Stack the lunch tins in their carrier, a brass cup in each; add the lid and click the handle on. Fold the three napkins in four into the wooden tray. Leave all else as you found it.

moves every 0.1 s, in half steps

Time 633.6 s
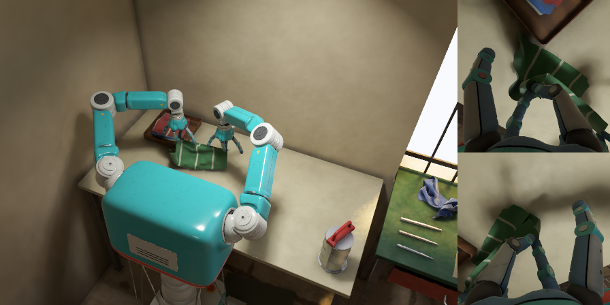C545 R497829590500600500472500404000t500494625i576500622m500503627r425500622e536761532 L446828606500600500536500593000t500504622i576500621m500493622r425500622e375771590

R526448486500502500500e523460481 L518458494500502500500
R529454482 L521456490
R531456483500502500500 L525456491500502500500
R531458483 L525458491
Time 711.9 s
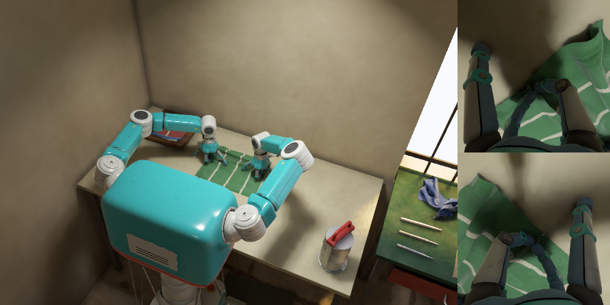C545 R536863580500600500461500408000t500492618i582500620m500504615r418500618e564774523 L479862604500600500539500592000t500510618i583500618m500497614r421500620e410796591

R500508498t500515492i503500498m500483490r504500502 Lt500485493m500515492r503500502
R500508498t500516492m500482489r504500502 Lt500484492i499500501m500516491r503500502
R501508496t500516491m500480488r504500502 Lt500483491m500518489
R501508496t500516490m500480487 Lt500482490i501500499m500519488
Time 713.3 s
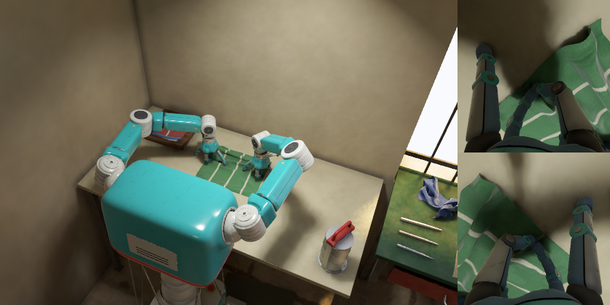C545 R536862580500600500461500408000t500493620i582500620m500504619r424500621e564773523 L479861604500600500539500592000t500506621i582500619m500499618r421500621e409795592

R500506498 Lm500496506
Lt500498502m500500503
Lt500496501m500503503
Lt500495500m500504503
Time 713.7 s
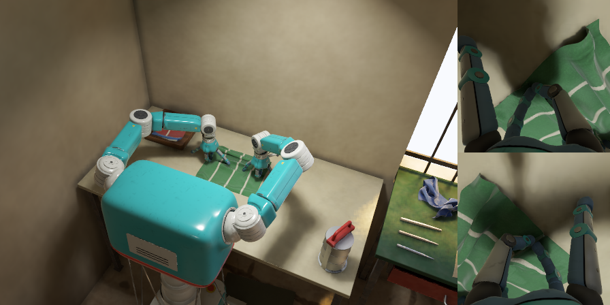C545 R536862580500600500461500408000t500493620i582500619m500504619r424500621e564773523 L479861604500600500539500592000t500505624i594500611m500496623r405500609e409795592

L499508498t500494499m500506501r499500499
L500508500t500490494i501500499m500512494r501500500
L500506500t500479487i499500501m500525484r504500504
L500500500t500472479i496500503m500536472r505500504
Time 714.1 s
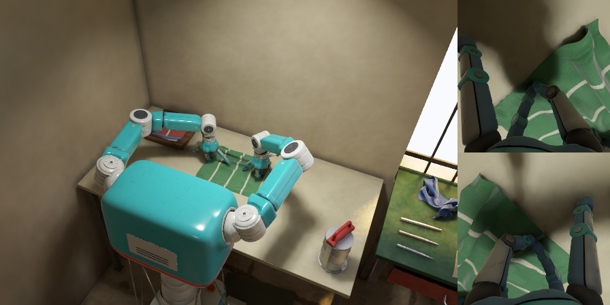C545 R536862580500600500461500408000t500493620i582500619m500504619r424500621e564774523 L479860604500600500539500592000t500506625i594500611m500499625r406500610e409795592

L500494500i494500505r505500504
L500490500t500473480i494500505r505500504
L500488500i495500504m500536471r505500504
L500488500i496500503r506500504
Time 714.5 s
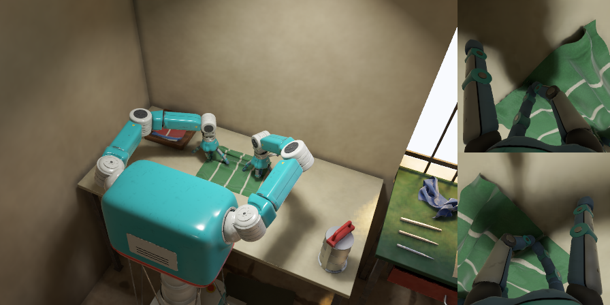C545 R536862580500600500461500408000t500493620i582500619m500504619r424500621e564773523 L479859604500600499539500592000t500505625i588500616m500499626r411500615e409794592

Lr506500504
Li498500501r506500504
R500498500 Lr506500503
Lt500498498i502500498m500499499r501500500
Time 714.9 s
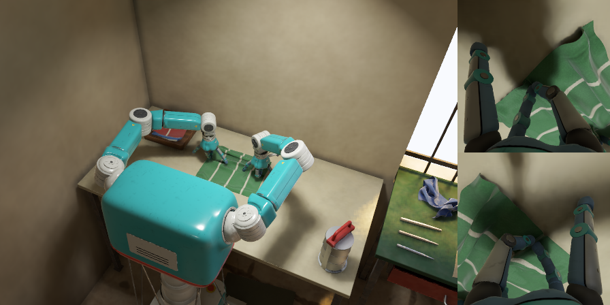C545 R536862580500600500461500408000t500493621i582500619m500504619r424500622e564773523 L479858604500600499539500592000t500506625i584500618m500499626r418500619e409794592

Lt500499498i504500497m500497497r495500496
Li506500495m500497497r489500493
Lt500485490i504500497m500517485r492500495
Rt500517488 Lt500478484i498500501m500528475r500500501
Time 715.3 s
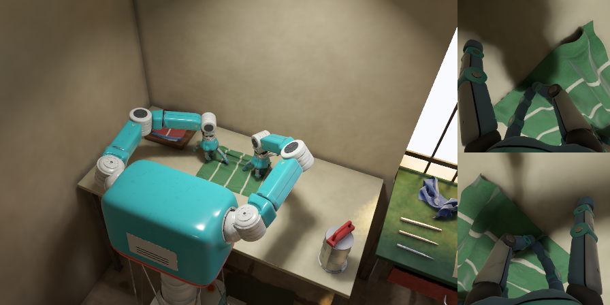C545 R536862581500600500460500408000t500493621i583500619m500504619r425500622e564773523 L479858604500600499539500592000t500505623i589500614m500496623r411500614e409794592

Lt500482487i494500504m500525479r507500504
Lt500495493i498500502m500511489r503500502
Lt500517500i506500496m500485499r495500496
Lt500526500i510500493m500469501r489500492
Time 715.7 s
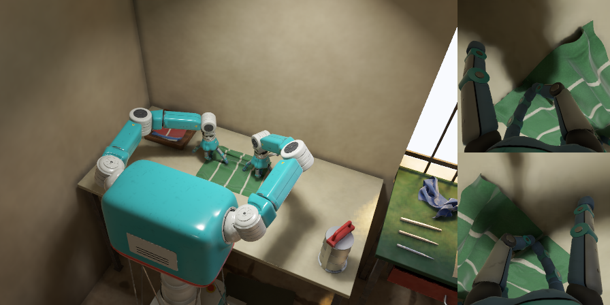C545 R536862581500600500461500408000t500493621i583500619m500504619r425500622e564773523 L479858604500600499539500592000t500507621i588500615m500496620r414500616e409794592

Lt500528502i509500493m500469503r490500492
hold
Lt500507501m500491501
Lt500501500
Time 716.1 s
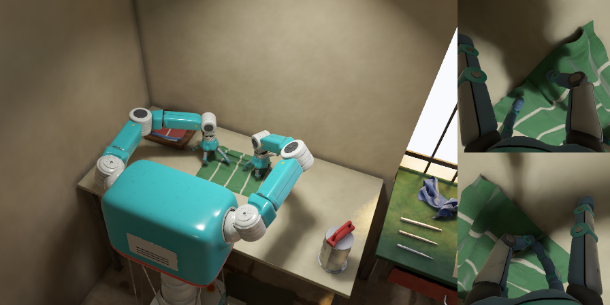C545 R536862581500600500461500408000t500493621i583500619m500504619r425500622e564773523 L479858604500600499539500592054t500534623i596500609m500467623r405500609e409794592

Lm500501500
L500496500t500499500m500501500
hold
L500494498t500499500
Lm500501500
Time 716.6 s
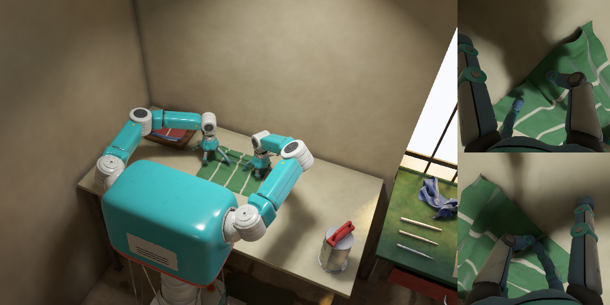C545 R536862581500600500461500408000t500493621i583500619m500504619r425500622e564773523 L479858604500600499539500592053t500533623i596500609m500467624r404500608e409794592

hold
L498496500t500499500
hold
L500496498
L500496498
L500494498
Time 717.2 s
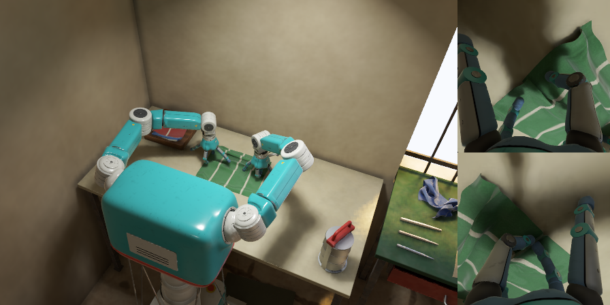C545 R536862581500600500461500408000t500493621i583500619m500504619r425500622e564773523 L479858604500600499539500592051t500532623i596500609m500468623r404500608e409793592

hold
L500496500502498500500
hold
L500496498
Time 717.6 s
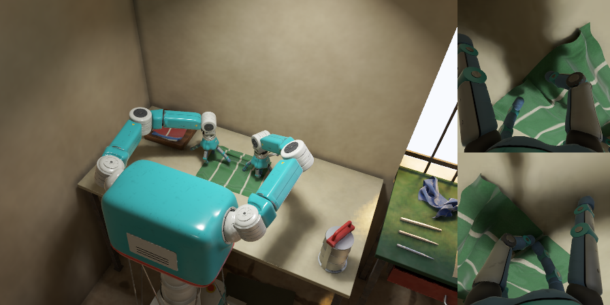C545 R536862581500600500461500408000t500493621i583500619m500504619r425500622e564773523 L480857604500600500538500592051t500532623i596500609m500468623r404500608e409793592

hold
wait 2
L498500500
L499502498
L499506498
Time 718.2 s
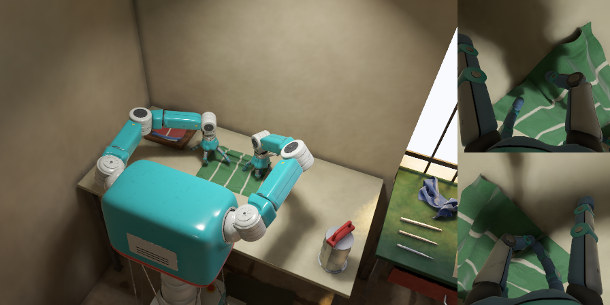C545 R536862581500600500461500408000t500493621i583500619m500504619r425500622e564773523 L479858604500600500538500592051t500532623i596500609m500468623r404500608e409793592

L500508498
L500508500500502500500
L498508500
L498506500
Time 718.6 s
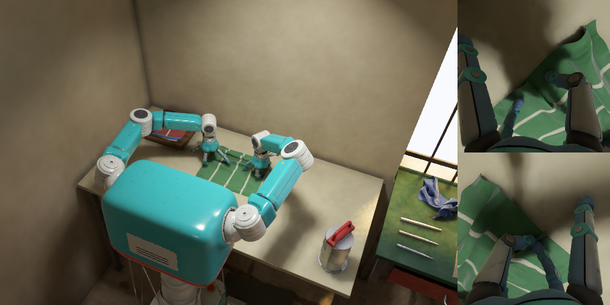C545 R536862581500600500461500408000t500493621i583500619m500504619r425500622e564773523 L479860604500600500539500592051t500532623i596500609m500468623r404500608e409794592

hold
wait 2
L500500498
L500502498
L498502500
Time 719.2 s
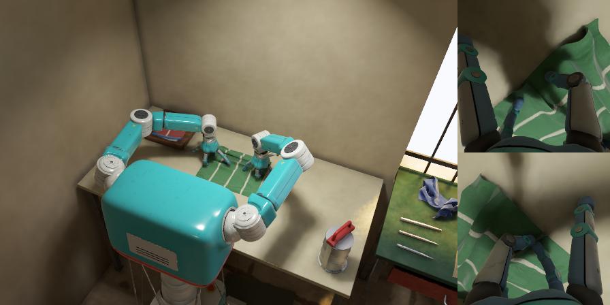C545 R536862581500600500461500408000t500493621i583500619m500504619r425500622e564773523 L480861604500600500539500592051t500532623i596500609m500468623r404500608e410795591

L498502500
L498504500
hold
hold
Lm500501500
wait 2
Lt500496500m500505500
L500504500
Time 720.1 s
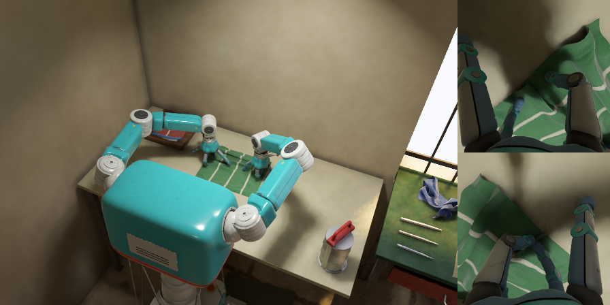C545 R536862580500600500460500408000t500493621i583500619m500504619r425500622e564773523 L479861604500600500539500592049t500531623i596500609m500469623r404500608e410795591

Lt500496500
Lt500496500m500504500
L499504498t500496501m500504501
Lt500496501
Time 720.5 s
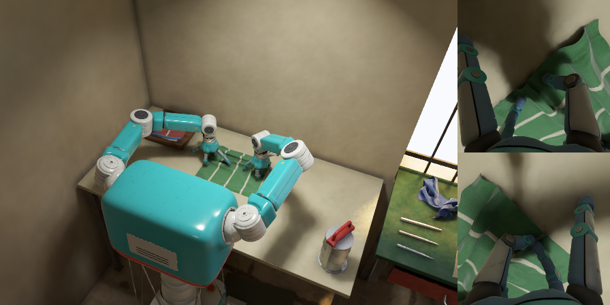C545 R536862580500600500460500408000t500493621i583500619m500504619r425500622e564773523 L480861604500600500539500592039t500526623i596500609m500474623r404500608e410795591

Lt500496500m500504500
L499506498498500500500t500495500m500505500
Lt500495500m500505500
L499504498t500495500
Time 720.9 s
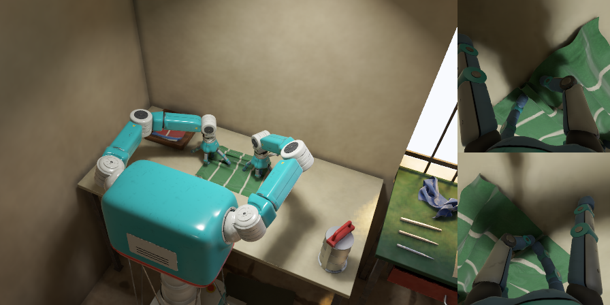C545 R536862580500600500460500408000t500493621i583500619m500504619r425500622e564773523 L480861604501600500539500592029t500520623i596500609m500479623r404500608e409795591

Lt500496500m500504500
Lt500496500m500504500
Lt500496500m500504500
Lt500496500m500504500
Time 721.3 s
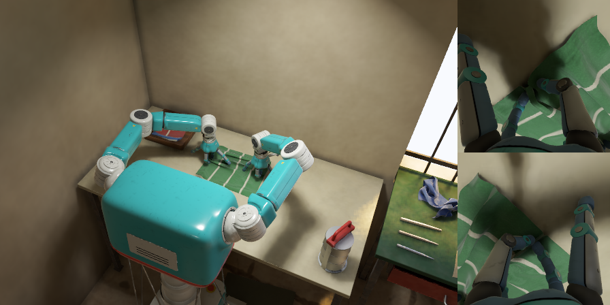C545 R536862580500600500461500408000t500493621i583500619m500504619r425500622e564773523 L480861604500600500539500592019t500515623i596500609m500483623r404500608e409795591

Lt500496501m500504501
L498506500t500497501m500504501
Lt500496501m500504501
L499506498t500496500m500505500
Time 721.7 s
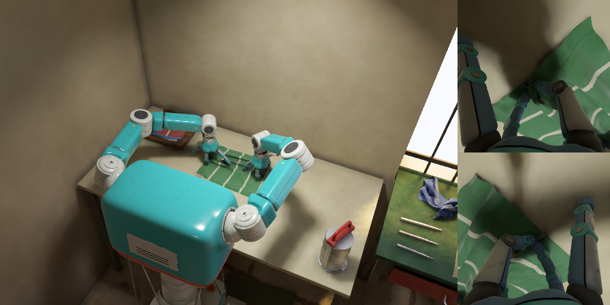C545 R536862580500600500461500408000t500493621i583500619m500504619r425500622e564773523 L480861604501600500539500592010t500510623i596500609m500487623r404500608e410795591

L497506497t500495500m500505500
Lt500495500m500506500
L498504500t500495500m500501500
Lm500501499
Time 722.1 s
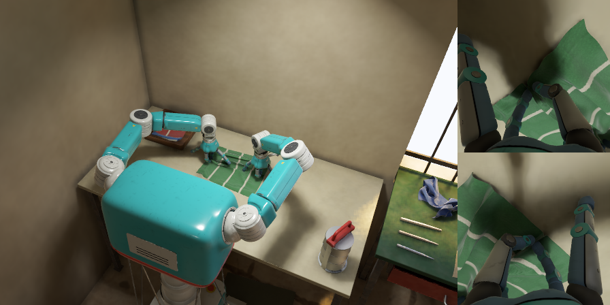C545 R536862580500600500461500408000t500493621i583500619m500504619r425500622e564773523 L480861604501600500539500592002t500506624i596500609m500490624r404500608e409795592

Lt500490494i499500501m500514492r502500502
Lt500483488i496500503m500526483r504500503
Lt500479483i494500505m500533475r505500504
Lr505500504
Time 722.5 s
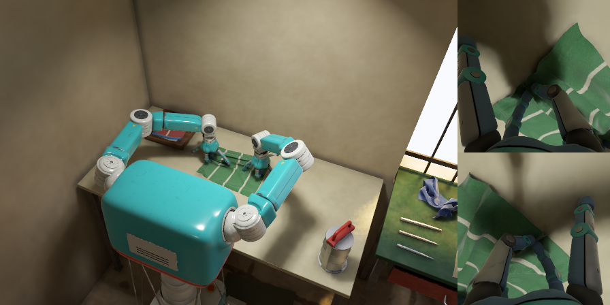C545 R536862580500600500461500408000t500493621i583500619m500504619r425500622e564773523 L480861604500600500539500592000t500504623i593500611m500491623r407500611e409795591

L499504498i495500504r505500504
Li495500504r505500504
L499506498t500479484i494500504r506500504
Li494500504r506500504
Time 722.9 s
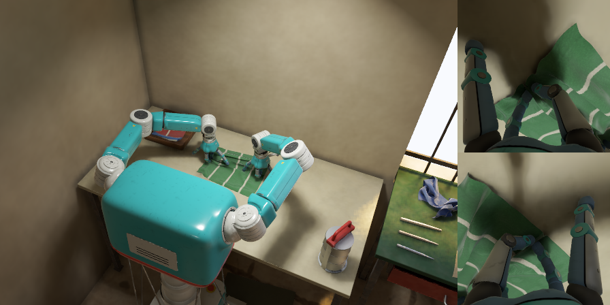C545 R536862580500600500461500408000t500493621i583500619m500504619r425500622e564773523 L480861604500600500539500592000t500504623i587500616m500491623r413500615e409795591

Li496500502r506500503
L499504498i496500502r506500503
Li496500502r506500503
Li495500503r505500503
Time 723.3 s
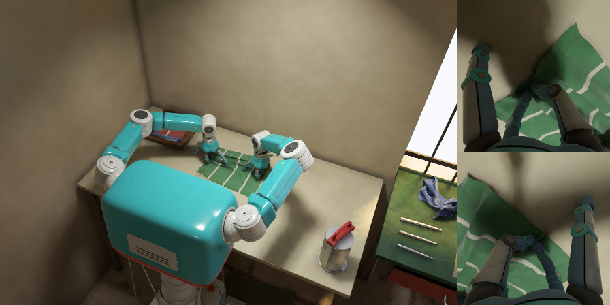C545 R536862580500600500461500408000t500493621i583500619m500504619r425500622e564773523 L480861604500600500539500592000t500504623i582500619m500491623r420500619e409795591

Li495500502
Lr503500502
L499506498i498500501
Li498500501
Lm500531476
L499504498
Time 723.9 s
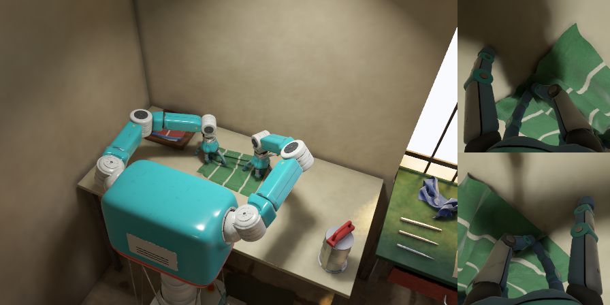C545 R536862580500600500461500408000t500493621i583500619m500504619r425500622e564773523 L480861604500600500539500592000t500504623i575500622m500491623r424500622e409795591

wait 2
R500490498 L499496498
R500480498 L499486498
R498470500 L498474500
R499462498 L498464500
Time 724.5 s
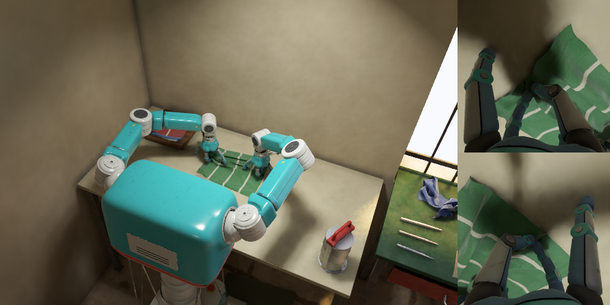C545 R536858580500600500461500408000t500493621i583500619m500504619r425500622e564771522 L479859604500600500539500592000t500504623i575500622m500492623r424500622e409794592

R500458498 L500458498
R500456500 L501456496
R499454498 L499456498
R499454498502498500500 L498456500502498500500
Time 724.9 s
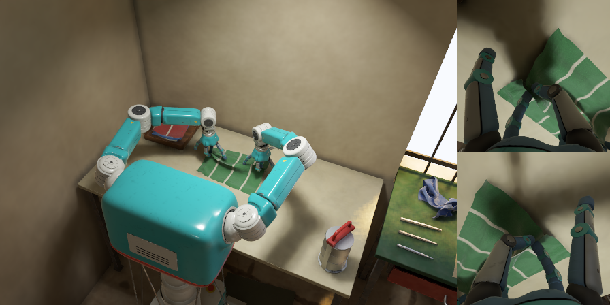C545 R536849580500600500461500408000t500493621i583500619m500504619r425500622e565766520 L479850604500600500539500592000t500504623i575500622m500492623r424500622e408789592

R499454498 L498456500
R499456498502500499500 L499456498502500500500
R497454495507502497500 L497456497507502497500
R496456493511502496500 L495454495512502494500
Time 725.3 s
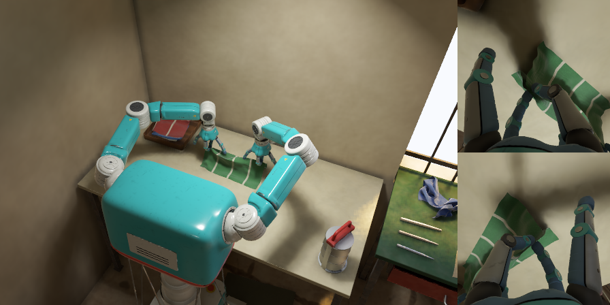C545 R536840580501600503461503408000t500493621i583500619m500504619r425500622e566761517 L479841604501600502539497592000t500504623i575500622m500492623r424500622e407784592

R494454492514500493500 L495456495514500493500
R493456494516500493500 L495456497515502495500
R495456495515502495500 L493456496515502495500
R496456493514502493500 L495456497516500493500
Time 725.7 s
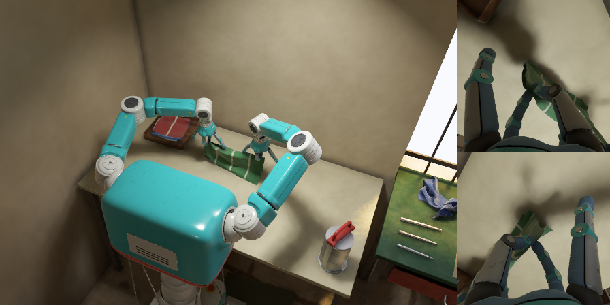C545 R535831579505599513460514409000t500493621i583500619m500504619r425500622e567753513 L478832604505599514540485591000t500504623i575500622m500492623r424500622e403778593

R495454497518502492500 L495454497516500492500
R494456499520500492500e495462478 L494456501518502492500
R496460501518500492500 L496460501520502492500
R498466501518500492500 L498466501518500492500
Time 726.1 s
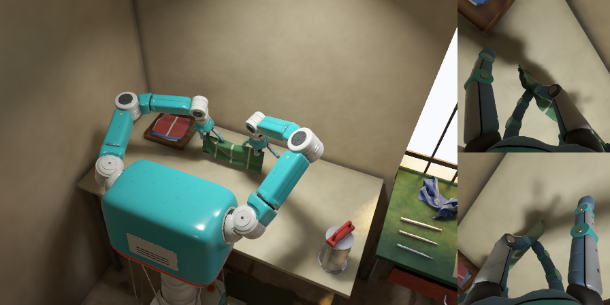C545 R534822579511596527461529412000t500493621i583500619m500504619r425500622e566745508 L477823604512596527539471587000t500504623i575500622m500492623r424500622e399773592

R497474503516500493500 L498474501514500493500
R498482501509500496500 L498480501509500496500
R498490500505500497500 L500490500504500499500
R500494498 L500496500
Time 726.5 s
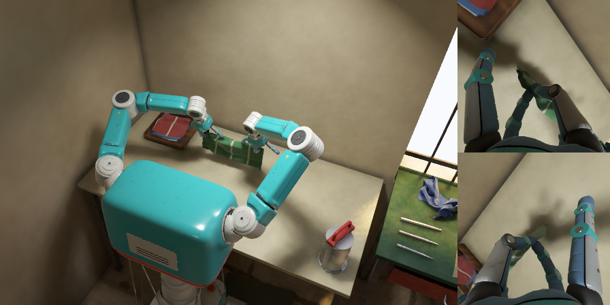C545 R534818580515593534463538415000t500494620i583500619m500504619r425500622e565742506 L477819605515593534538463585000t500504623i575500622m500492623r424500622e397771592

hold
hold
hold
hold
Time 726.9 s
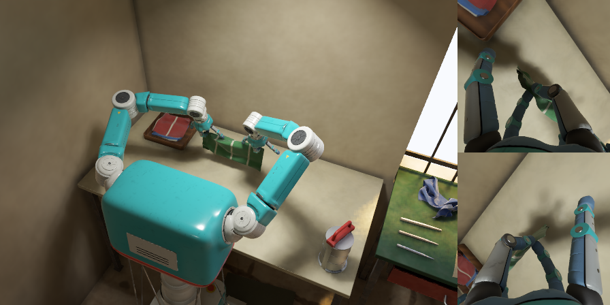C545 R534818580515593535463538415000t500494620i583500619m500504619r425500622e565742506 L477819605515593534538463585000t500504623i575500622m500492623r424500622e397771592

hold
hold
hold
hold
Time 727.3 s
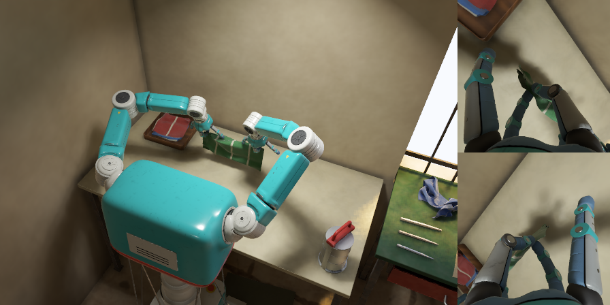C545 R534818580515593535463538415000t500494620i583500619m500504619r425500622e565742506 L477819605515593534538463585000t500504623i575500622m500492623r424500622e397771592

R500504502 L500502502502500499500
R499512506 L501510504
R500520508 L500516508
R500524508 L500522508
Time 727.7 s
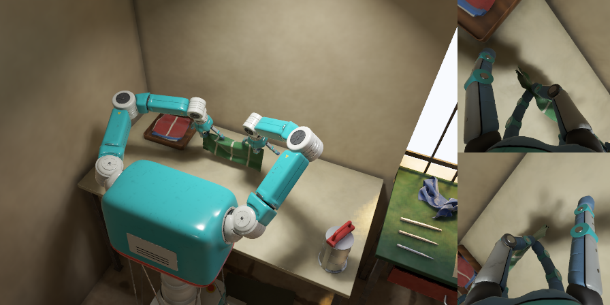C545 R534821582515593534463538415000t500494620i583500619m500504619r425500622e565744508 L477821606515593535537462585000t500504623i575500622m500492623r424500622e397772592

R497528503 L497526503
R495532497 L495530497
R491530488 L493528488
R489526479 L490526479
